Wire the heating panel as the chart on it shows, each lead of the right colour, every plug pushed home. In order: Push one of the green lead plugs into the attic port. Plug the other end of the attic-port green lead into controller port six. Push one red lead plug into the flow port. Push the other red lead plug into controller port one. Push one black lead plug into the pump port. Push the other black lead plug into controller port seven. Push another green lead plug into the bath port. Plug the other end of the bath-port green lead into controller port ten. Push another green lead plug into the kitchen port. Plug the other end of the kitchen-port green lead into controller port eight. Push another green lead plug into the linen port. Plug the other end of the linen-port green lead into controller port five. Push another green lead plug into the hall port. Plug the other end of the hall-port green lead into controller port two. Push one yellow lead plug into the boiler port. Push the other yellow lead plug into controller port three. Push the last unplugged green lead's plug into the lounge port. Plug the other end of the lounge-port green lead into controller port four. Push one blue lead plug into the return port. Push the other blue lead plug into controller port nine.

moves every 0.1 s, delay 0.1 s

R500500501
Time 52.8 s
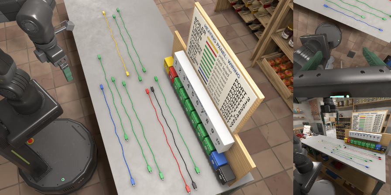C559 R424680391500600500571500430110e338635422

B500497496
B499488484
B497475468
B495464454
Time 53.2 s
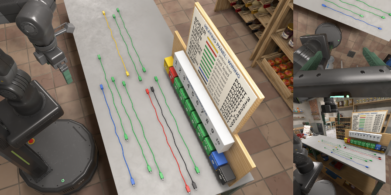C559 R426680381500600500566500425110e342635418

B493456443
B492450435
B491447430
B491447430
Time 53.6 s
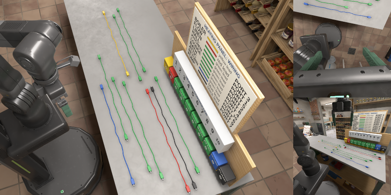C559 R431680349500600500552500415110e355635399

B492450435
B494456443
B495465454
B496476467
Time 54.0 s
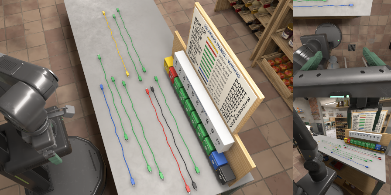C559 R430680317500600500537500407110e364635380

B498488483
R499499503
hold
hold
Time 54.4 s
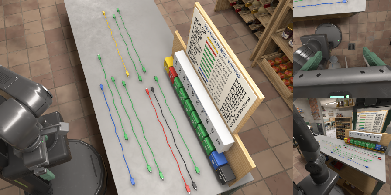C559 R429680313500600500534500406110e365635377

hold
hold
hold
hold
R500502501
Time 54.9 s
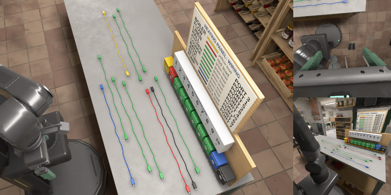C559 R429680312500600500534500406110e365635377

R500509501e500509500
R500518501e500518500
R500524501e500522500
R500525501e500521500
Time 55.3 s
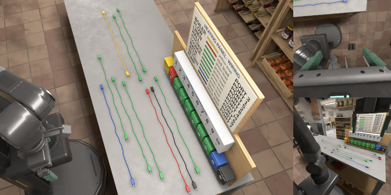C559 R429687312500600500534500406110e365641377

R500523501e500521500
R500521501e500521500
R500517501e500521500
R500509501e501517499
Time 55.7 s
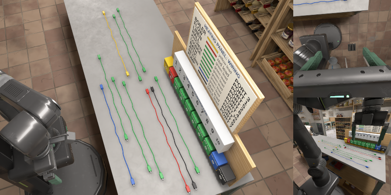C559 R429697312500600500534500406110e365651377

hold
R500500500
hold
hold
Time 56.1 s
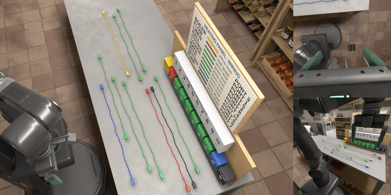C559 R429697312500600500534500406110e365653377

R502501501500500500460
R512506504501501498460
R525513508501502495460
R539521511502504493500
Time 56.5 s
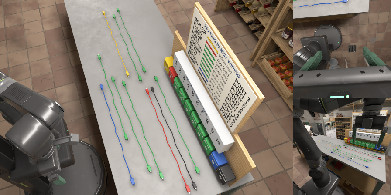C559 R434700313503600501533500405100e366652376

R549527514503505491460
R555530515503505489460
R557530515503505489460
R558530515503505488479
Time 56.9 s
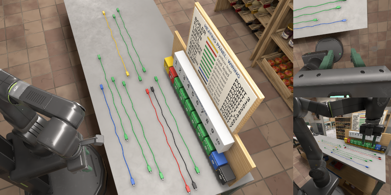C559 R461714320519598505524500403026e373652372

R558530515503505488500
R557529516502506488500
R557529515502506488500
R557529515502505488500
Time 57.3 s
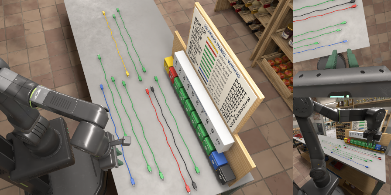C559 R482726326534594506517500401026e384653368

R557529515502505488500
R557529515501506488500
R555529514501506488500
R549525512501505489500
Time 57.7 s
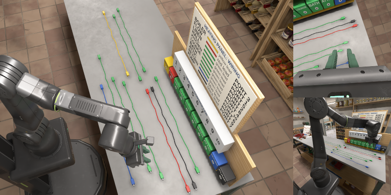C559 R507739332549587505509500400026e399656365

R541521510500504491500
R531515508500503493500
R522510506500502495500
R511504503500501497500
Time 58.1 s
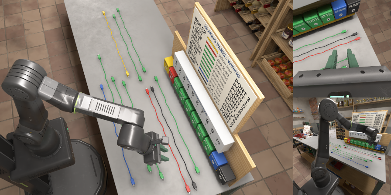C559 R523747336558582502504500400026e409659365

R502501501500500498500
hold
hold
R499499501
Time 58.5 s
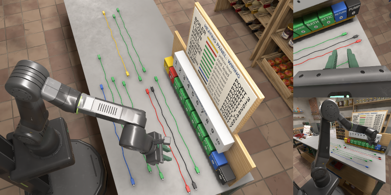C559 R523747336559581503504500400026e410659365

hold
R499498501
R498498501
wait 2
R499499501
hold
R503501500500503500504
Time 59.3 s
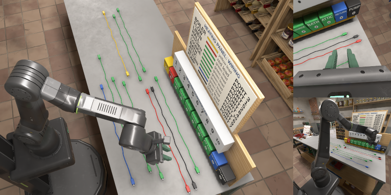C559 R523746336559581503504500400026e410659365

R509505499500509500500
R517510498500516500500
R525514497499523499500
R530516497499527498500
